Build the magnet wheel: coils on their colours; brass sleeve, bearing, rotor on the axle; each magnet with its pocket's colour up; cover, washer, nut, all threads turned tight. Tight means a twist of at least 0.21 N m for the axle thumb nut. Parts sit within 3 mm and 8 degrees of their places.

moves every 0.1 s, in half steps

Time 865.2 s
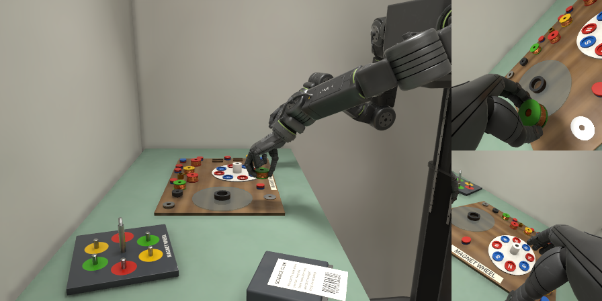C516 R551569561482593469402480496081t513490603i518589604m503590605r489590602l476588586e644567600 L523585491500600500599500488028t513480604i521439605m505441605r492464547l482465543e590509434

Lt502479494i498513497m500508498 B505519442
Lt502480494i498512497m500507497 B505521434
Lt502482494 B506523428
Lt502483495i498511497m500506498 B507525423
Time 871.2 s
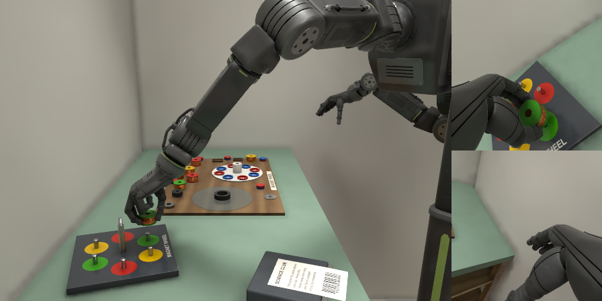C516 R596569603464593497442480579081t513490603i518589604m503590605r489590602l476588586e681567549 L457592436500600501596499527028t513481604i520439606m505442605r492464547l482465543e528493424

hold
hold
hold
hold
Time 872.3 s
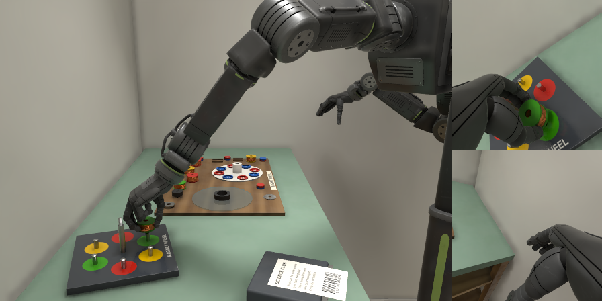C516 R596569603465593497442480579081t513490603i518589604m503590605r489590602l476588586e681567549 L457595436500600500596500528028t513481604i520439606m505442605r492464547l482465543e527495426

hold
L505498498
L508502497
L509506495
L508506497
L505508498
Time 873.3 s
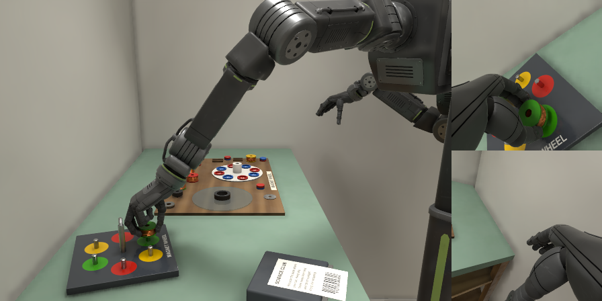C516 R596569603465593497442480579081t513490603i518589604m503590605r489590602l476588586e681567549 L458598435500600500596500528028t513481604i520439606m505442605r492464547l482465543e526496427

L504512501
L502512501
L503514499
L504514500
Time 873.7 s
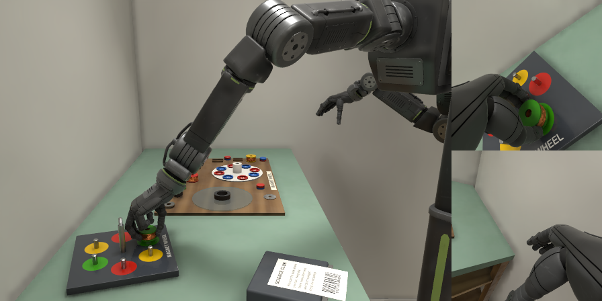C516 R596569603465593497442480579081t513490603i518589604m503590605r489590602l476588586e681567549 L458600435500600500596500528028t513481604i520439606m505442605r492464547l482465543e525497429

L504510501
hold
hold
hold
Lt501483495i498512497m501506498
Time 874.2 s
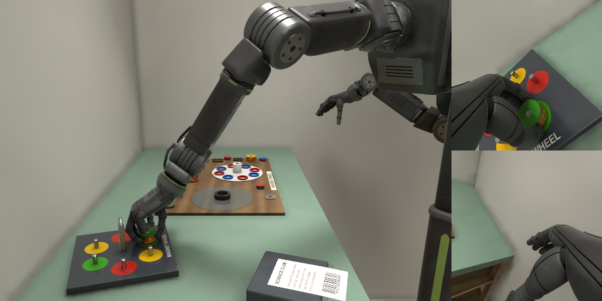C516 R596569603465593497442480579081t513490603i518589604m503590605r489590602l476588586e681567549 L458601435500600500596500528028t513481604i520439606m505441605r492464547l482465543e524498430

Lt500493499i499505499m500503499
Lt500501500i500499500m499500500
Lt500501500m500499500
Lt500501500i500498500m500498500
Lt500502500i500498500m500498500
Lt500505500i500496500m500496500
L503498499t500508500i500493500m500492500r500500503l500502502
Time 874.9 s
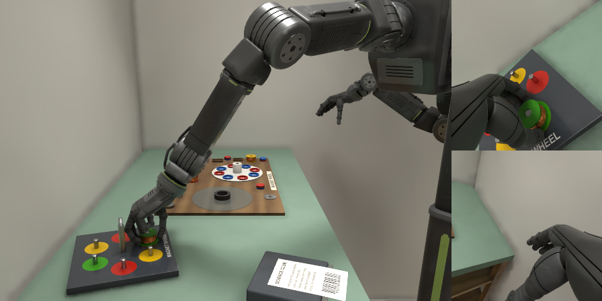C516 R596569603465593497442480579081t513490603i518589604m503590605r489590602l476588586e681567549 L458601435500600500596500528037t513486605i520434606m505437605r492464547l482465543e524498430

Lt500506500i500495500l500501504
Li500498500r500503504l500501504
Lr500502505
L502484501r500501503
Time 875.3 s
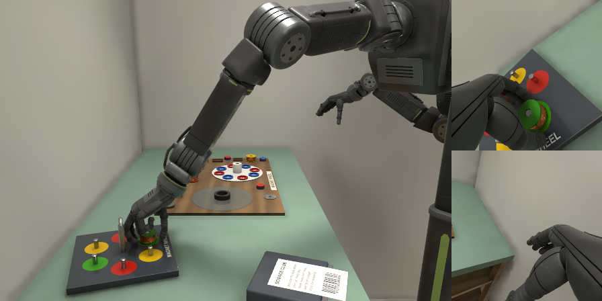C516 R596569603465593497442480579081t513490603i518589604m503590605r489590602l476588586e681567549 L458601435500600500596500527047t513490605i520431606m505431605r492466553l482467547e524498430

L503468503r500499503l500500501
L505446526500504500500r500500502l500500501
L507432552500510500500l500500501
L509426585502516501500l501500501
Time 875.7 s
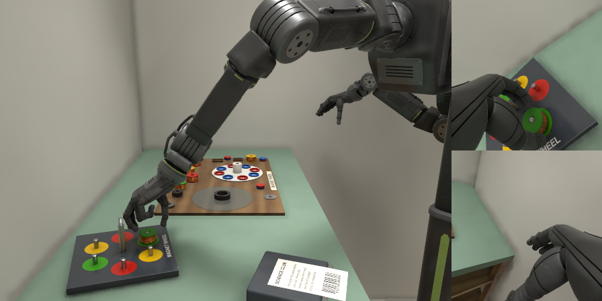C516 R596569603465593497442480579081t513490603i518589604m503590605r489590602l476588586e681567549 L458594439500600500597500525047t513491605i520431606m505431605r492466555l482467548e527495426

L513428610502522501500l501500502
L513432625500526500500
L515436632500530500500
L515438632500534500500
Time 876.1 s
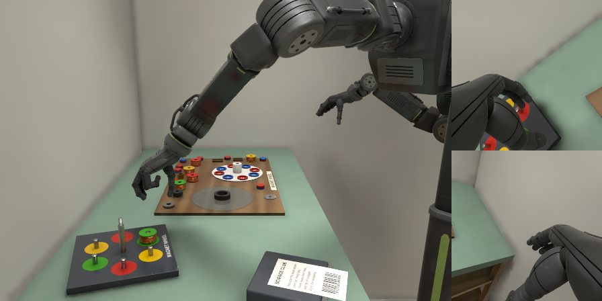C516 R596569603465593497442480579081t513490603i518589604m503590605r489590602l476588586e681567549 L460584458500600500599500512047t513491605i520431606m505431605r492466555l482467550e529492424

L515438632500536500500
L516438635502536501500
L516438635502536501500
L516438635500536500500
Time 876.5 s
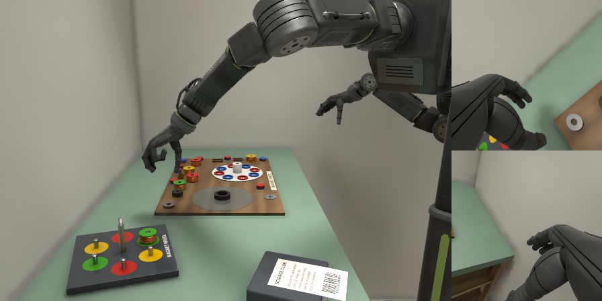C516 R596569603465593497442480579081t513490603i518589604m503590605r489590602l476588586e681567549 L461575479500600500600500493047t513491605i520431606m505431605r492466555l482467550e527492426

L516438635500534500500
L516438635500534500500
L515440632500532500500
L516440629502528501500
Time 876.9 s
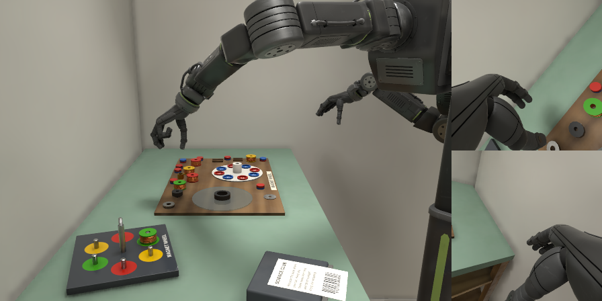C516 R596569603465593497442480579081t513490603i518589604m503590605r489590602l476588586e681567549 L463566499500600500597500475047t513491605i520431606m505431605r492466555l482467550e523494431

L515444622502524501500
L513452604502518501500
L510462579500512500500
L508476550
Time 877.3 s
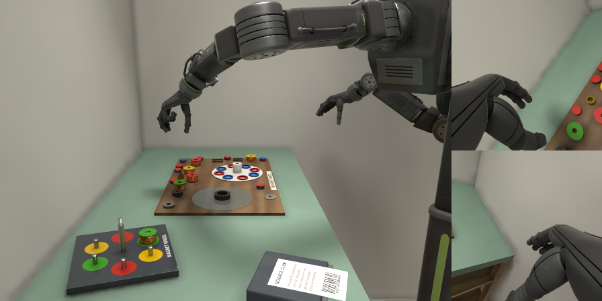C516 R596569603465593497442480579081t513490603i518589604m503590605r489590602l476588586e681567549 L464559515500600500594500466047t513491605i520431606m505431605r492466555l482467550e518496439

hold
hold
hold
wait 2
R502502501 L503500499
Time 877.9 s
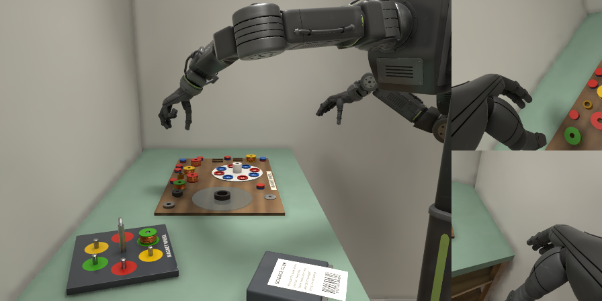C516 R596569603465593497442480579081t513490603i518589604m503590605r489590602l476588586e681567549 L465558517500600500594500466047t513491605i520431606m505431605r492466555l482467550e517496441

R502510501e498510499 L503508499e499504502
R503522499e498524499 L503522499e499518502
R503540499e498540499 L503538499e499534502
R504556500e501552498 L504554501e499550502
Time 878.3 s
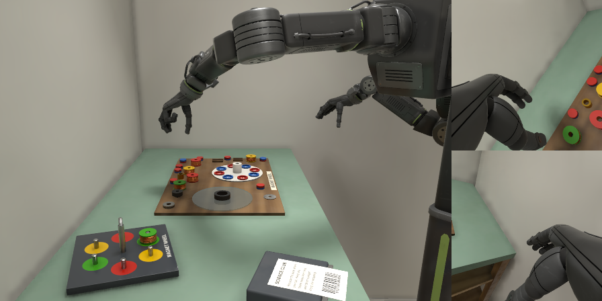C516 R596573603465593497442480579081t513490603i518589604m503590605r489590602l476588586e681570548 L465562517500600500594500466047t513491605i520431606m505431605r492466555l482467550e517498441

R504568500e501558496 L504566501e499558502
R504570500e501560496 L502568501e499562502
R503566499e501560498 L503564499e500562500
R502560501e500560500 L503560499e500560500
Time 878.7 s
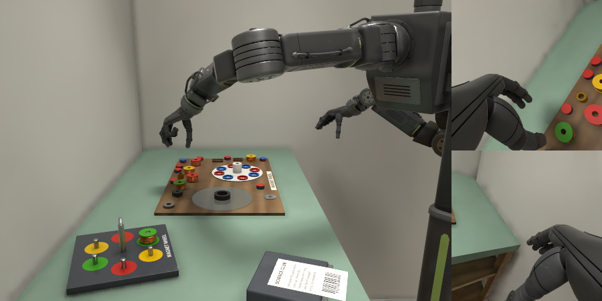C516 R596584603465593497442480579081t513490603i518589604m503590605r489590602l476588586e682579548 L465572517500600500594500466047t513491605i520431606m505431605r492466555l482467550e517507442

R502558501e497558501 L503556499e500560500
R502556501e497558501 L503554499e500558500
R503556499e497558501 L503554499e500558500
R503556499e500558500 L503556499e500558500
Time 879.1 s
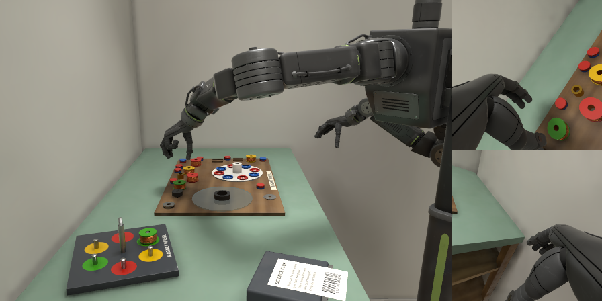C516 R596593603465593497442480579081t513490603i518589604m503590605r489590602l476588586e682587548 L465581517500600500594500466047t513491605i520431606m505431605r492466555l482467550e517516442

R503554499e499558502 L503554499e500556500
R503556499e499558502 L502554501e500558500
R503556499e499558502 L502554501e500558500
R502550501e497558503 L504548501e501558498
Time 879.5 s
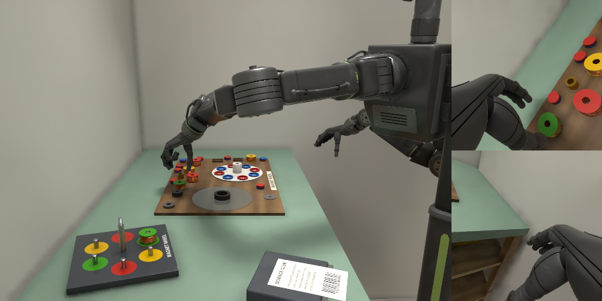C516 R596601603465593497442480579081t513490603i518589604m503590605r489590602l476588586e682596548 L465590517500600500594500466047t513491605i520431606m505431605r492466555l482467550e517525442

R504538501e495554507 L504538500e501550498
R504522501
hold
hold
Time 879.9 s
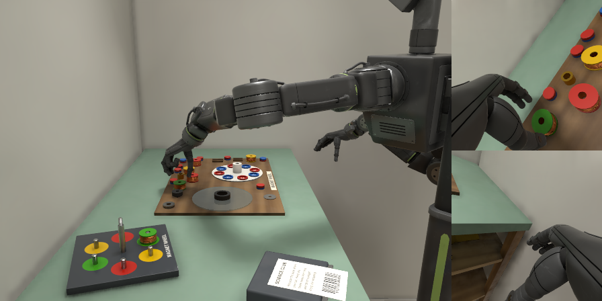C516 R596605603464593497442480579081t513490603i518589604m503590605r489590602l476588586e681603549 L465594517500600500594500466047t513491605i520431606m505431605r492466555l482467550e517531441

hold
hold
L501506503500502500500
L499512502
L499516502
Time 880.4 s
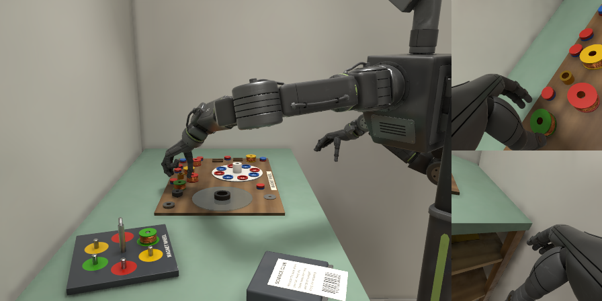C516 R596605603465593497442480579081t513490603i518589604m503590605r489590602l476588586e681603549 L465595517500600500594500465047t513491605i520431606m505431605r492466555l482467550e517531441

L500518500
R503500499 L503512499502500501500
hold
hold
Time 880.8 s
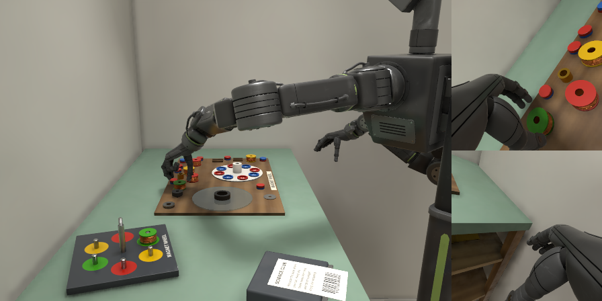C516 R596605603465593497442480579081t513490603i518589604m503590605r489590602l476588586e681603549 L465597517500600500594500465047t513491605i520431606m505431605r492466555l482467550e516532442

L503500499500500500500
hold
hold
L502508501
L503520499
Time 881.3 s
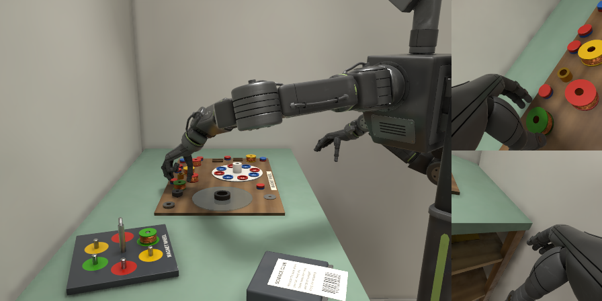C516 R596605603465593497442480579081t513490603i518589604m503590605r489590602l476588586e681603549 L464598517500600500594500465047t513491605i520431606m505431605r492466555l482467550e516532442

L503528499
L503530499
hold
L502512501
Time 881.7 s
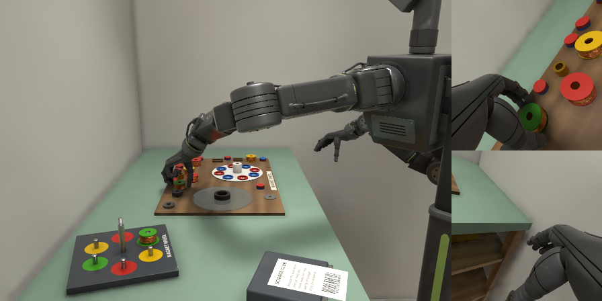C516 R596605603465593497442480579081t513490603i518589604m503590605r489590602l476588586e681603549 L464602517500600500594500465047t513491605i520431606m505431605r492466555l482467550e516533443

hold
L504500500
hold
hold
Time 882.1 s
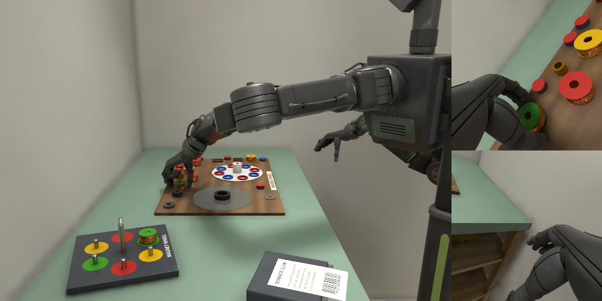C516 R596605603465593497442480579081t513490603i518589604m503590605r489590602l476588586e681603549 L465602517500600500594500465047t513491605i520431606m505431605r492466555l482467550e516533443

Lt500497500i500503500m501503500
Lt500492500i500508500m501508500
Lt500498500i500503500m500503500
Lt501489498i499505499m500505499r500500499l500500499
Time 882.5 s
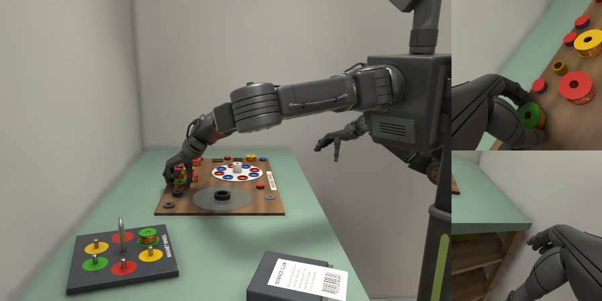C516 R596605603465593497442480579081t513490603i518589604m503590605r489590602l476588586e681603549 L465602517500600500594500465037t513486605i520436606m505436605r492466555l482467550e516533443

Lt502477494i499511497m499510497r500500498l500500498
Lt503465488i498518496m499517495
Lt503468487i498518495m499517494r500500498l500500498
Lt503468487i498519495m500517494r500500498l501500498
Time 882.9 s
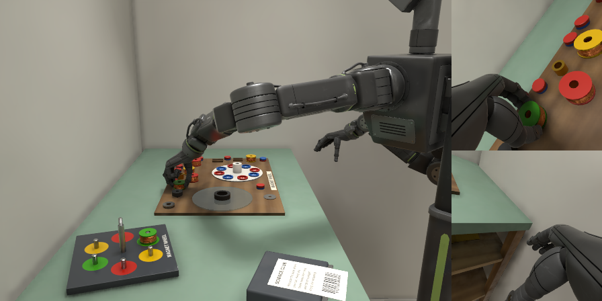C516 R596605603465593497442480579081t513490603i518589604m503590605r489590602l476588586e681603549 L465602517500600500594500465028t513479604i519438605m504439604r492466553l482467548e516533443

L503494499t503467486i498520494r500500498
L501480496r500500498l501500498
L498462488500498500500t503468486r500500498l500500498
L490448460500494500500t503470488i498517495m500515495r500500498
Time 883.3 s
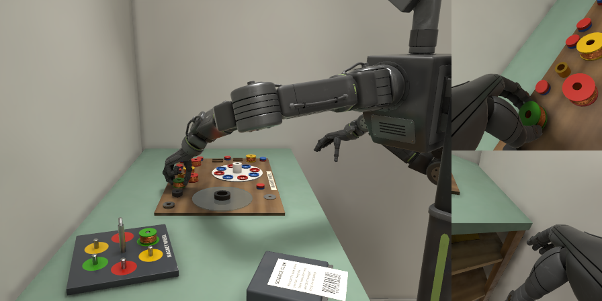C516 R596605603465593497442480579081t513490603i518589604m503590605r489590602l476588586e681603549 L464600516500600500594500465028t513480604i520439605m504439605r492466550l483467545e516533442

L481440424500490500500t503473490i498516496m500514495r500500498l500500498
L472446390500486500500t502475491i498515496m500513496r500499498
L466454367500482500500t502477493i499514497m501512497l500499499
L464462357500478500500t502479493i499513497m501511497l500499499
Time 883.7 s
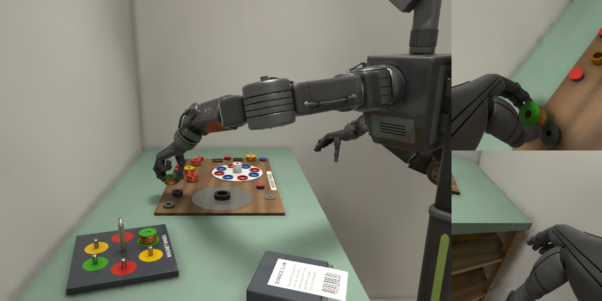C516 R596605603464593497442480579081t513490603i518589604m503590605r489590602l476588586e681603548 L460592500500600500596500472028t513480604i520439605m505439605r492466548l482466544e522530433

L462466352500474500500t502479494r499499499
L462468352500472500500t502481495i498511498m500509497l500499499
L462468352500472500500e544490448
L462468352500470500500i498510498r500499499e544494455
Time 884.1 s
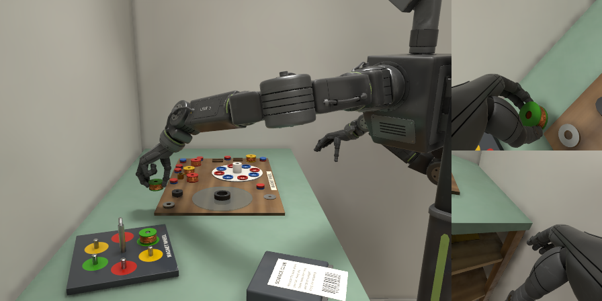C516 R596605603465593497442480579081t513490603i518589604m503590605r489590602l476588586e681603549 L453587478500600501599500486029t513481604i520439605m505439605r491465548l482465543e529527424

L462468352500470500500t502479494i498511498
L462470352497470501500t502477492i498512497m500511496
L462470352497470501500t502475492i498514497m500512496
L462470352497470501500t503474491i498514496
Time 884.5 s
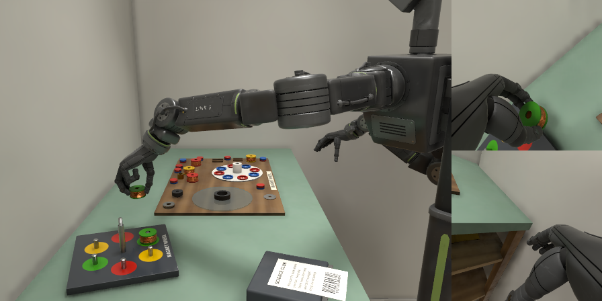C516 R596605603464593497442480579081t513490603i518589604m503590605r489590602l476588586e681603549 L447583455500600500600500502028t513481604i520439606m505439605r492464547l482465543e535526418

L462468352500470500500t503473490i498515496m500513495
L462468350500472500500
L462470352499472502500
L463484352499476502500t503474491i498514496
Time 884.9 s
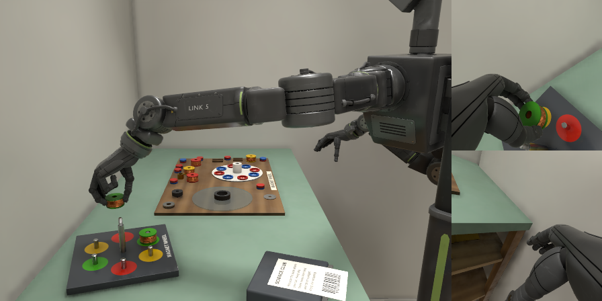C516 R596605603464593497442480579081t513490603i518589604m503590605r489590602l476588586e681603549 L441579432501600501599499517028t513480604i520439605m505439605r492464547l482465543e536525417

L464504361497478501500t503475492m500512496
L471544388497482501500t502477492i499513496m500511496
L479578421497486501500t502479493i499512497m500510496
L490586455t502480494i499511498m500509497
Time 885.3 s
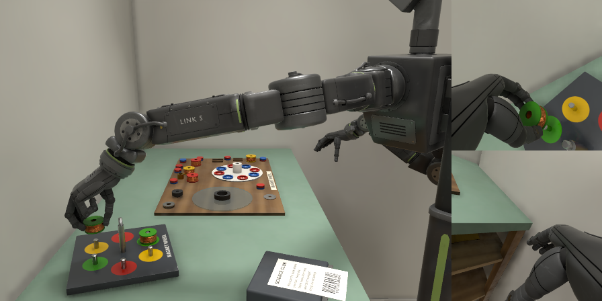C516 R596605603464593497442480579081t513490603i518589604m503590605r489590602l476588586e681603549 L436586415501600501596499526028t513481604i520439605m505440605r492464547l482465543e533526420

L498574478
L501546492t502475492i498513497m500511496
L503522499499498502500
Lt502476492
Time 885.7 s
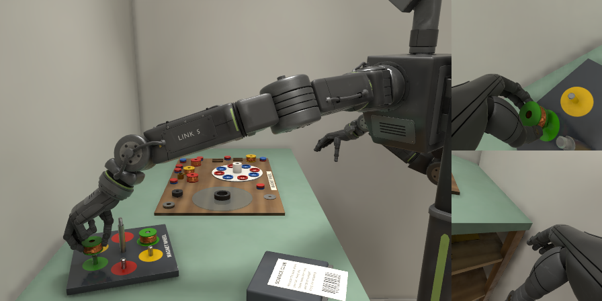C516 R596605603465593497442480579081t513490603i518589604m503590605r489590602l476588586e681603549 L436593413500600500596500528028t513481604i520439605m505440605r492464547l482465543e530528423

hold
hold
hold
L504500500
L505504498
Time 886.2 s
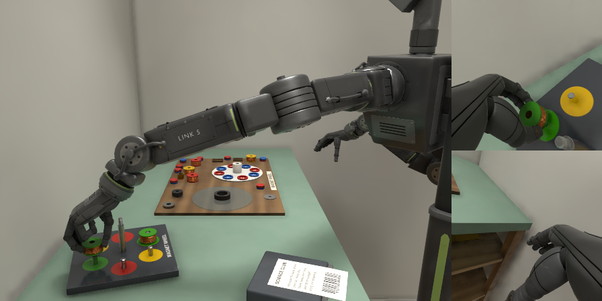C516 R596605603465593497442480579081t513490603i518589604m503590605r489590602l476588586e681603549 L436594413500600500596500528028t513481604i520439605m505440605r492464547l482465543e530528423

L507506498
L505508498
L504508500
L504510500
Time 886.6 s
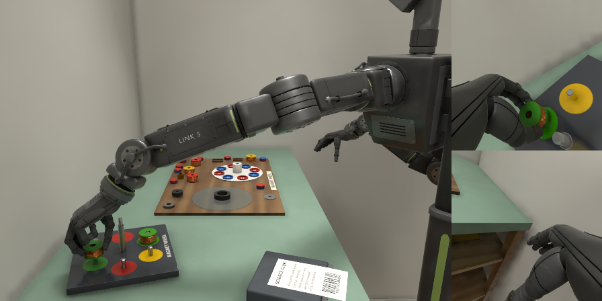C516 R596605603465593497442480579081t513490603i518589604m503590605r489590602l476588586e681603549 L436595413500600500596500528028t513481604i520439605m505440605r492464547l482465543e530528423

L504512501
L504512501
L502512501
L502512501
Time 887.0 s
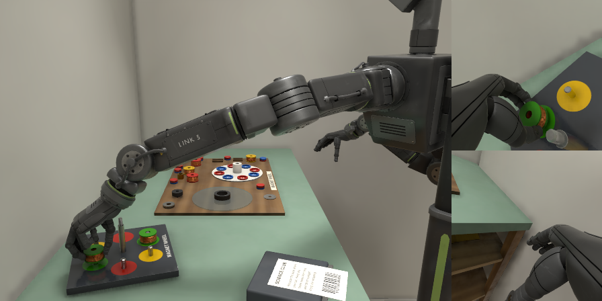C516 R596605603465593497442480579081t513490603i518589604m503590605r489590602l476588586e681603549 L436598413500600500596500528028t513481604i520439605m505440605r492464547l482465543e529529423

L502514501
L504514501
L504512501
L504508500
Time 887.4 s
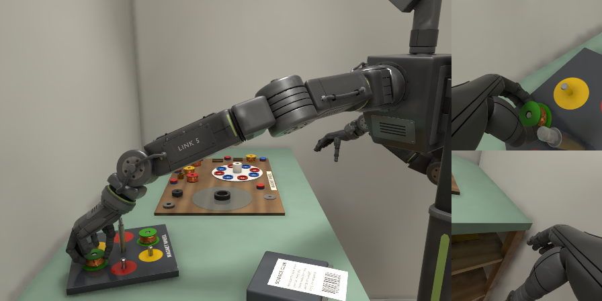C516 R596605603465593497442480579081t513490603i518589604m503590605r489590602l476588586e681603549 L436600413500600500596500528028t513481604i520439605m505440605r492464547l482465543e529529424

hold
hold
hold
Lt502480494i498511497m500509497
L502500501t501492498i499504499m500503499
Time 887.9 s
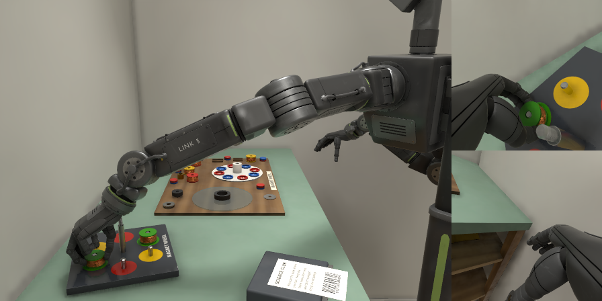C516 R596605603464593497442480579081t513490603i518589604m503590605r489590602l476588586e681603549 L436601413500600500596500528028t513481604i520439605m505440605r492464547l482465543e528529425

Lt500501500i500499500m500499500
Lt500501500i500499500m500499500
Lt500502500i500498500m500498500
Lt500502500i500498500m500498500
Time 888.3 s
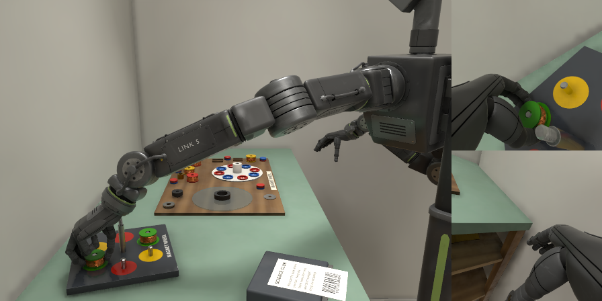C516 R596605603465593497442480579081t513490603i518589604m503590605r489590602l476588586e681603549 L436601413500600500596500528033t513483604i520437605m505438605r492464547l482465543e528529425

Lt500506500i500495500m500495500r500500501l500500501
Lt500508500i500494500m500493500r500500503l500501503
Lt500506500m500495500r500501503l501502503
Lr500502505l500501503
